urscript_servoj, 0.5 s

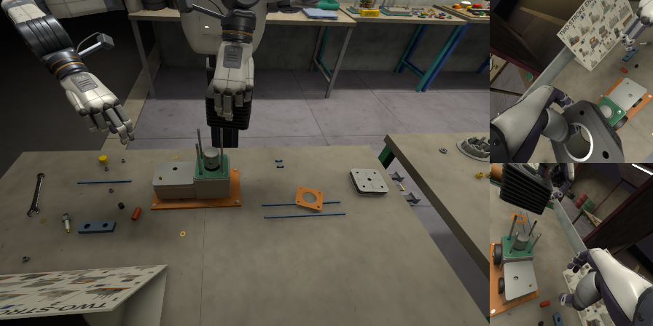R joints 73 72 -74 110 92 -45 -10, 545 -257 271, 12 12 -99, 70 69 17, 51, tips 15 13 125, 24 80 126, 6 80 126, -10 40 66, -21 40 60. L joints 111 20 -103 98 87 -72 67, 530 -4 330, -24 5 -97, -95 21 24, 23, tips 15 -28 124, 23 -66 125, 5 -66 126, -10 -43 56, -22 -42 51. Torso joints 729. Base. Camera 992 -19 626, -69 10 -72, 9 99 5
servoj([1.2727, 1.2509, -1.2879, 1.9198, 1.6088, -0.7914, -0.1759]) # right
rq_move(119) # right
set_thumb([0.015, 0.013, 0.125]) # right
set_index([0.024, 0.080, 0.126]) # right
set_middle([0.006, 0.080, 0.126]) # right
set_ring([-0.010, 0.040, 0.066]) # right
set_little([-0.021, 0.040, 0.060]) # right
servoj([1.9313, 0.3535, -1.7910, 1.7128, 1.5263, -1.2621, 1.1652]) # left
rq_move(195) # left
set_thumb([0.015, -0.028, 0.124]) # left
set_index([0.023, -0.066, 0.125]) # left
set_middle([0.005, -0.066, 0.126]) # left
set_ring([-0.010, -0.043, 0.056]) # left
set_little([-0.022, -0.042, 0.051]) # left
set_torso([0.729])
set_base([0.000, 0.000, 0.0000])

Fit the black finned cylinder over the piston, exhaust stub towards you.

servoj([1.2709, 1.2543, -1.2891, 1.9281, 1.6026, -0.7870, -0.1697]) # right
rq_move(118) # right
set_middle([0.006, 0.080, 0.125]) # right
set_little([-0.022, 0.040, 0.059]) # right
servoj([1.8936, 0.1737, -1.8208, 1.5396, 1.5105, -1.3019, 1.3731]) # left
rq_move(235) # left
set_thumb([0.018, -0.066, 0.107]) # left
set_index([0.021, -0.047, 0.118]) # left
set_middle([0.005, -0.044, 0.116]) # left
set_torso([0.731])
set_base([0.000, 0.000, 0.0001])
